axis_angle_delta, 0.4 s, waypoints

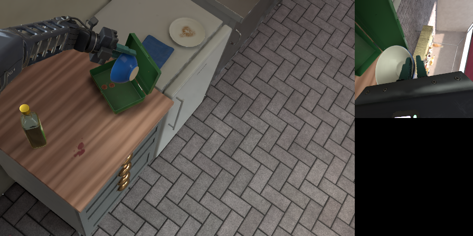R 980 90 243, 56 -70 -44, 48 -17 86, 13. Camera 363 -348 1326, 43 15 -89, 58 -80 14

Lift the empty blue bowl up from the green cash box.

position: -2.2 -1.9 0.2; rotation: 0.95 -0.03 -0.30 17.7; gripper: 0.0
